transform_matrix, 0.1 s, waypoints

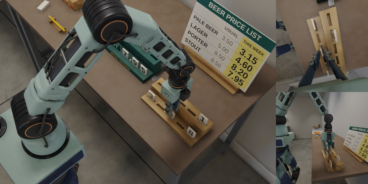R 458 -151 76, 0 0 -100, 100 0 0, 20. Base. Camera -56 -502 1145, 37 39 -84, 74 -67 1
matrix: 0.002 1.000 -0.004 0.458 1.000 -0.002 -0.002 -0.151 -0.002 -0.004 -1.000 0.076; gripper: 0.020
base: 0.000 0.000 0.000

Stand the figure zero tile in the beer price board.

matrix: 0.003 1.000 -0.001 0.457 1.000 -0.003 -0.001 -0.151 -0.001 -0.001 -1.000 0.070
base: 0.001 0.000 0.000
